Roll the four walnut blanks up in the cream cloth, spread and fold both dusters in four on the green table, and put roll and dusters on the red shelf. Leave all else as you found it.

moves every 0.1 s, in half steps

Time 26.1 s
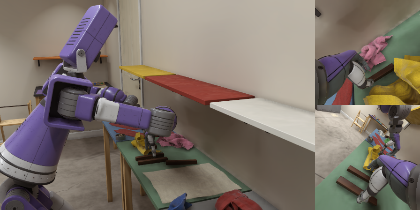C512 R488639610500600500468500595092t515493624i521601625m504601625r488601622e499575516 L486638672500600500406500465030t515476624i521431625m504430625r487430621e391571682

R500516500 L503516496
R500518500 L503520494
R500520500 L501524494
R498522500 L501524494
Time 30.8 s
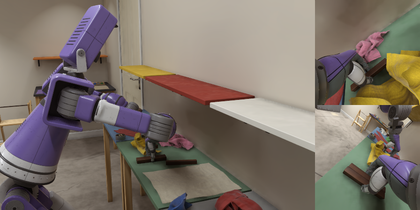C512 R488647610500600500468500595033t515521624i521569625m504569625r487568622e498580517 L486647669500600500406500465014t516469624i521440625m504441625r487443622e394576681

hold
Lt500484495
hold
hold
Rr501497499
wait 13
R500494500 L504494503
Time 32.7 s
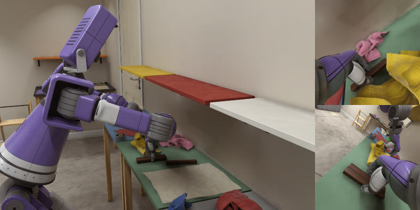C512 R488647610500600500468500595033t515521624i521569625m504569625r488568622e498580517 L486647669500600500406500465014t516469624i521440625m503441625r487443622e394576681

R500486498 L506488503
R501478496500502500500 L509480504
R501474496500504500500 L511472504
R501472494500504500500r500497499 L513468505500502500500
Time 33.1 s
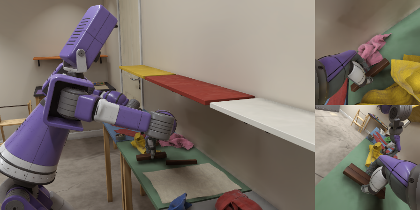C512 R488642610500600500470500595033t515521624i521569625m504569625r488568622e499578515 L489642670500600500406500465014t516469624i521440625m503441625r487443622e395575681

R504472491500506500500e508474489 L512468502
R507476483500510500500e508476481 L513464498502504500500
R508480477500512500500e503486474 L514462492500506500500
R511484472500516500500 L515462487500508500500
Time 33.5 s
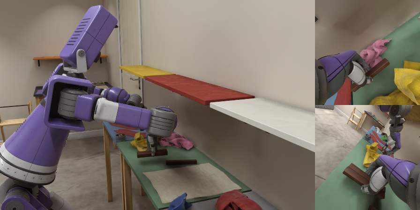C512 R489637606500600501477500597033t515521624i521569625m504569625r488568622e500574511 L491635670500600500405500468014t516469624i521440625m503441625r487443622e396574682

R515486464500522500500 L516464483500512500500
R518494459500526500500 L520472471500516500500
R519494455500528500500 L524480458500520500500
R521496451500528502500 L527488444500526500500
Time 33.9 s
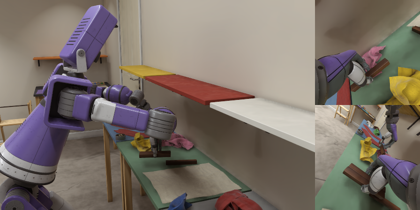C512 R493636597500600501496499600033t515521624i521569625m504569625r488568622e499573501 L496629663500600500402500481014t516469624i521440625m503441625r487443622e400573681

R521496451500528502500 L528496438500530500500
R519498453500528500500m501495498 L529500434500534500500
R519498455500528500500e488496455 L528502436500534500500e540508491
R521496453498528500500 L527504442498534500500
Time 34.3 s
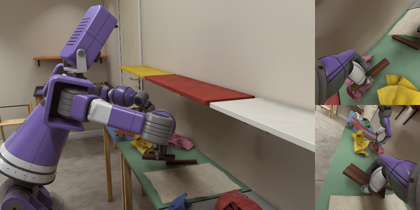C512 R498635587500600501517499599033t515521624i521569625m505569625r488568622e496573490 L502629649500600500400500505014t516469624i521440625m503441625r487443622e408576680

R521496453498528500500m500496498r500498499 L526506448498534500500
R521496453500530500500 L523508452500536500500
R521498455500528500500 L520508459500534498500
R522500457500528500500t500518496 L519508465500534498500
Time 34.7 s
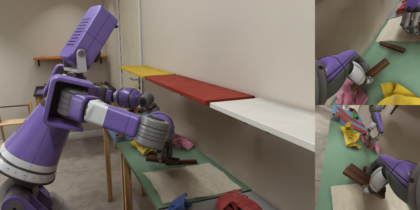C512 R502635577500600500538500593033t515521624i521569625m504569625r487568621e493573481 L507631639500600500405500530014t516469624i521440625m503441625r487443622e415578677

R524500460500530500500r500498500 L516510468500534500500
R524502462500528500500 L516510468500534500500
R525502462500528500500t501518496 L518510469498534500500
R525504466500528500500m500495499r501497499 L518510471500534500500
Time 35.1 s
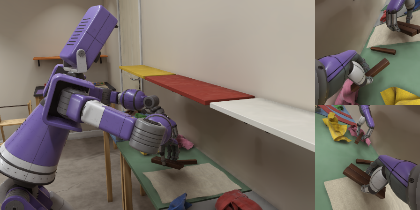C512 R507635569500600501556499583033t515521624i521569625m504569625r487568622e489574475 L510633633500600500415500553014t516469624i521440625m503441625r487443622e421580674

R525504466498530500500e491498484 L518510471500536500500
R526504468498530500500e492496486 L516510468500536500500
R528504469500528500500r500498500 L516510468500534500500
R528506469500528500500 L516510468500534500500
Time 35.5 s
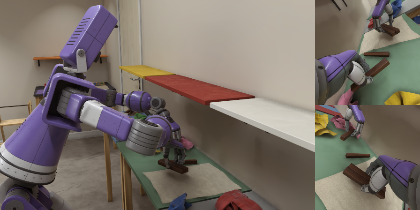C512 R513636562500600500573500569033t515521624i521569625m504569625r488568622e487574471 L514635626500600500432500573014t516469624i521440625m503441625r487443622e429582670

R528506469500530500500 L518510469500536500500
R528504471500528500500r500497499 L518510469500536500500
R526504470500528500500 L518510471500536500500e542502469
R524506472500526500500 L516510470500534500500e543500467
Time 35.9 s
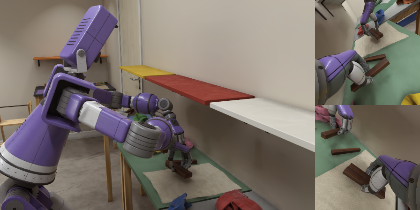C512 R519637556500600500586500552033t515521624i521569625m504569625r488568622e485575469 L518638620500600500453500588014t516469624i521440625m503441625r487443622e438584663

R521508475500522500500 L515508472500534500500
R518510481500518500500 L515508474500534500500
R516512483498516500500 L515510476502534498500
R510514488500512500500 L515510476500534498500
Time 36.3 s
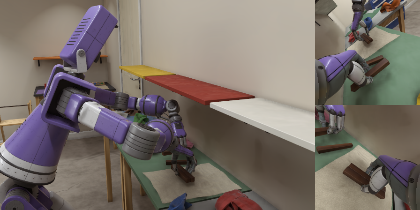C512 R523640552500600500592500540033t515521624i521569625m504569625r488568622e484576469 L521640614500600500477500597014t516469624i521440625m503441625r487443622e446584655

R508514491500508500500i499490498 L512510480500532500500
R505516495 L509514483500524500500
R502518498500502500500 L508518489502516500500
R500518500 L503522494502510500500
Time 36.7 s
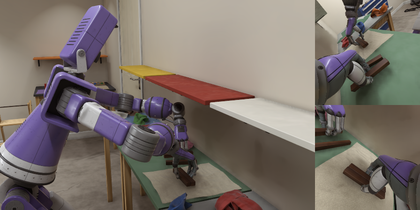C512 R523643551500600500593500537033t515521624i521569625m504569625r488568621e484578469 L523643611500600500493500600014t516469624i521440625m503441625r487443622e453584647

R500518500 L502524498
R500514500 L500522500
R500510500 L500516500
L500508500
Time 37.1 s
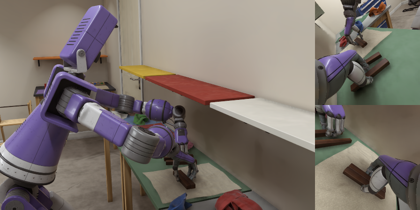C512 R524646551500600500593500537033t515521624i521569625m504569625r488568621e484579469 L523647611500600500494500600014t516469624i521440625m503441625r487443622e454586644

R498502500
Rr500498500
hold
hold
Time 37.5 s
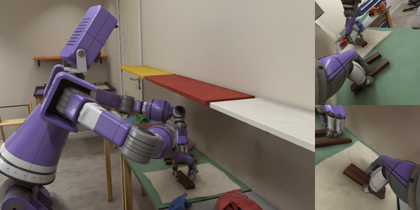C512 R523646551500600500593500537033t515521624i521569625m504569625r487568622e484579469 L523647611500600500494500600014t516469624i521440625m503441625r487443622e454586644

Rt501514497i500492498m500496499 Lt499488497i500507498m501503499r501502499
Rt500505499i500497499m500499499r500499500 Lt500496499i500502499m500501500r500501500
Rt500499500i500501500m500501500r500501500 Lt500501500i500499500m500499500r500499500
Rt500499500i500501500r500502500 Lt500501500i500498500
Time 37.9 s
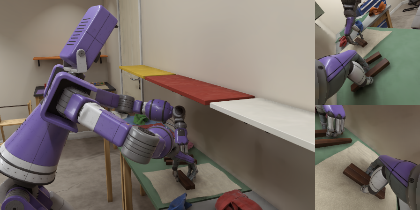C512 R523646551500600500593500537036t515519624i521570625m504570625r487569622e484579469 L523647611500600500494500600017t517471624i521438625m504440625r487442622e454586644

Rt500499500i500502500m500502500r500503500 Lt500502500i500498500m500498500r500498500
Rt500498500i500502500m500503500r500503500 Lt500502500i500498500m500497500r500497500
Rt500495500i500507500m500506500r500507500 Lt500503500i500497500m500496500r500496500
Ri500507500m500507500r500508500 Lt499501500i500497500m500495500r500493500
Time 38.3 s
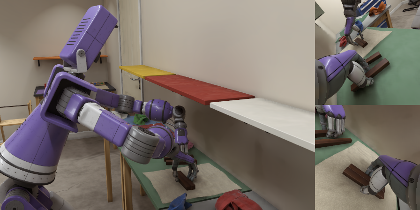C512 R523646551500600500593500537044t515516625i521575626m504575625r487575622e484579469 L523647611500600500494500600023t516473624i521435625m504436625r487439622e454586644

Rt500498500 Lr500493500
hold
Li500499500
hold
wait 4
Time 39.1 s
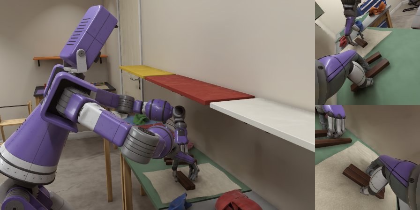C512 R523646551500600500593500537048t515515624i521579626m504578625r487579622e484579469 L523647611500600500494500600025t516473624i521433625m504433625r487432622e454586644

R500496500t500495500i500505500m500505500r500505500e504492501 L500492500t499502500i500498500m500497500r500498500
R500490500t500490500i500510500m500511500r500511500 L498480500500498500500
R500482500t500485500i500515500m500515500r500515500 L496468501500496500500i500498500
R500476500500498500500t500484500i500516500m500516500r500515499 L493464505500492500500t500501500
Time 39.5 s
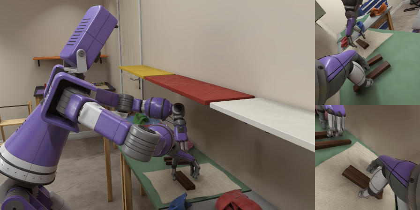C512 R523644551500600500593500537068t515506625i521589626m504589625r487589622e484578469 L523643611500600501492499600029t515475624i521431625m504431625r487431622e453585647

R500476500r500511499 L488466508500486500500e479486537
R500478502500496500500 L482472511498480500500e469488545
R501478506500494500500 L473478515498474500500
R500482510500490500500 L468484520500470502500
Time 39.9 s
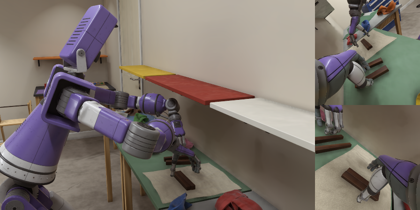C512 R523639551500600500591500541090t515494625i521600626m504599625r487600621e484575468 L518637614500600500476500597030t515475624i521431625m504431625r487430622e446583656

R499484516500486500500 L463486522500468502500
R498488520500484500500 L466486520500468500500
R499490524500480500500 L466486520500466500500
R500494531500476500500 L464486520498464500500
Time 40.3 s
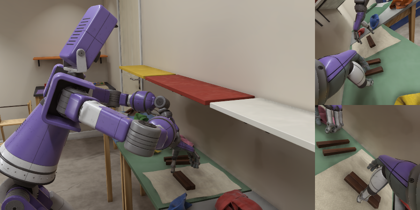C512 R523636556500600500585500553090t515494625i521600626m504599625r487600621e486574470 L510634618500600501453499588030t515475624i521431625m504431625r487430622e435582666

R500496535500472500500 L464488520498466500500
R499498536500472500500 L466486520500468500500
R499498538500470500500 L466486520500468502500
R499500538500470498500 L464488518500466502500
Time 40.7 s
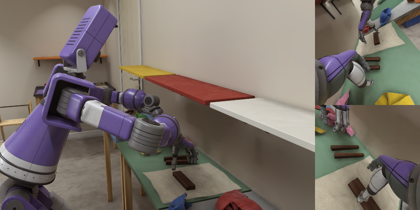C512 R523636563500600500574500568090t515494625i521600626m504599625r487600621e488574474 L504631622500600500435500576030t515475624i521431625m504431625r487430622e423580673

R499498538500470498500 L466488516500466502500
R499498538500470500500e518488526 L469490514501468504500e463480522
R498500540500468500500 L469490514501468504500
R500500541500468500500 L469490512501466506500
